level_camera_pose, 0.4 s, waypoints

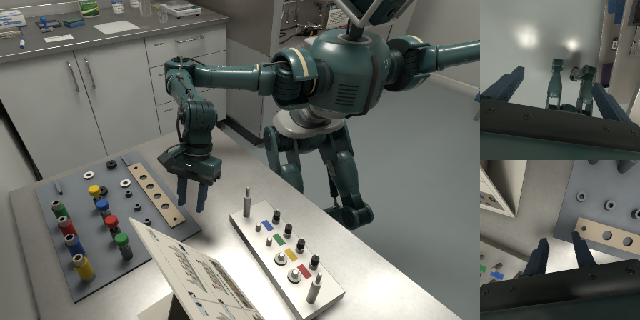R -100 516 468, -12 95 -28, -92 0 39, 38. L 642 316 662, 0 100 0, -94 0 -35, 110. Base. Camera 606, 2 63 77, 100 -3 0
R475629367488595472408500539038 L660579415500600500406500465110 B500500500

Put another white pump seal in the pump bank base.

R442630384487597480415500553038
